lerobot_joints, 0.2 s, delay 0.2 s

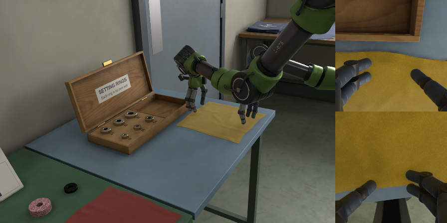R joints -17 -13 122 37 -92 118, 362 -66 38, 0 0 -100, -6 -100 0, 44, tips 0 -31 145, 12 30 147, -12 31 147. L joints -24 29 69 37 -83 111, 588 -80 38, 0 0 -100, -6 -100 0, 59, tips 0 39 145, 12 -38 147, -12 -38 146. Torso joints 638. Base. Camera -41 1047 625, 52 -74 -43, -83 -55 -6
{"right_j1.pos": -17.0, "right_j2.pos": -12.9, "right_j3.pos": 121.9, "right_j4.pos": 37.1, "right_j5.pos": -92.1, "right_j6.pos": 117.8, "right_grip.pos": 35, "right_thumb_x.pos": 0.0, "right_thumb_y.pos": -31.1, "right_thumb_z.pos": 145.3, "right_index_x.pos": 11.5, "right_index_y.pos": 30.3, "right_index_z.pos": 146.7, "right_middle_x.pos": -11.5, "right_middle_y.pos": 30.6, "right_middle_z.pos": 146.6, "left_j1.pos": -24.3, "left_j2.pos": 29.3, "left_j3.pos": 68.9, "left_j4.pos": 37.3, "left_j5.pos": -83.4, "left_j6.pos": 111.1, "left_grip.pos": 47, "left_thumb_x.pos": 0.0, "left_thumb_y.pos": 38.5, "left_thumb_z.pos": 145.5, "left_index_x.pos": 11.5, "left_index_y.pos": -37.7, "left_index_z.pos": 146.6, "left_middle_x.pos": -11.5, "left_middle_y.pos": -37.7, "left_middle_z.pos": 146.5, "t1.pos": 637.8, "forward.pos": 0.0, "left.pos": 0.0, "turn_left.pos": 0.0}

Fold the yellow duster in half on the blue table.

{"right_j1.pos": -17.1, "right_j2.pos": -13.6, "right_j3.pos": 119.5, "right_j4.pos": 37.0, "right_j5.pos": -89.5, "right_j6.pos": 115.9, "right_grip.pos": 35, "right_thumb_x.pos": 0.0, "right_thumb_y.pos": -30.4, "right_thumb_z.pos": 145.2, "right_index_x.pos": 11.5, "right_index_y.pos": 29.8, "right_index_z.pos": 146.7, "right_middle_x.pos": -11.5, "right_middle_y.pos": 30.7, "right_middle_z.pos": 146.5, "left_j1.pos": -24.2, "left_j2.pos": 28.7, "left_j3.pos": 66.6, "left_j4.pos": 37.6, "left_j5.pos": -80.9, "left_j6.pos": 109.2, "left_grip.pos": 36, "left_thumb_x.pos": 0.0, "left_thumb_y.pos": 31.4, "left_thumb_z.pos": 145.5, "left_index_x.pos": 11.5, "left_index_y.pos": -31.8, "left_index_z.pos": 146.7, "left_middle_x.pos": -11.5, "left_middle_y.pos": -31.7, "left_middle_z.pos": 146.5, "t1.pos": 637.9, "forward.pos": 0.0, "left.pos": -0.2, "turn_left.pos": 0.0}
